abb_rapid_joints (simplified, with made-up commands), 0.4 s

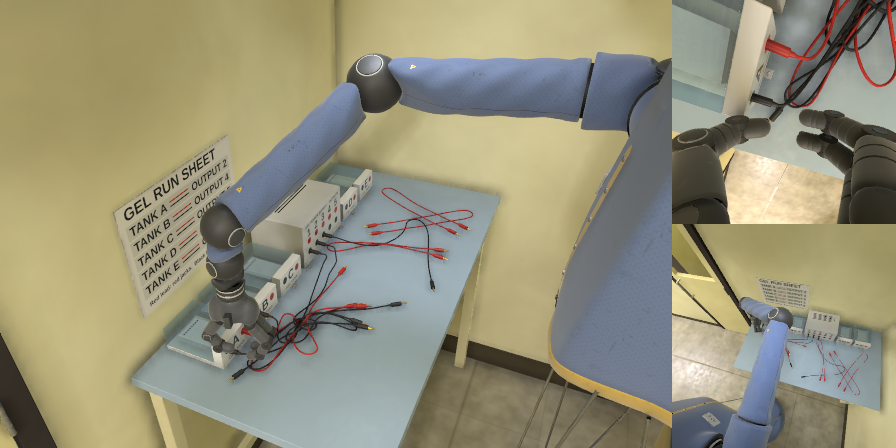R joints 89 -5 -121 69 -61 10 -35, 793 194 69, -1 0 -100, -92 -39 1, 32, tips 0 -28 158, 15 27 160, -15 27 160. Torso joints 902. Base. Camera 135 843 1016, 43 -71 -55, -86 -51 -2
MoveAbsJ [89.1,-5.5,-120.9,69.4,-60.8,9.9,-35.2], v10, fine, tool0;
g_MoveTo 31.8;
Set_thumb [0.0,-27.6,158.4];
Set_index [15.2,26.6,160.4];
Set_middle [-15.2,26.7,160.0];
Set_torso [902.5];
Set_base [0.0,0.0,0.0];

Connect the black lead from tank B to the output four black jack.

MoveAbsJ [87.0,-7.0,-121.6,66.8,-59.7,8.8,-35.4], v80, fine, tool0;
Set_thumb [0.0,-27.6,158.5];
Set_index [15.2,27.0,160.4];
Set_middle [-15.2,26.8,160.0];
Set_base [0.0,0.1,0.0];
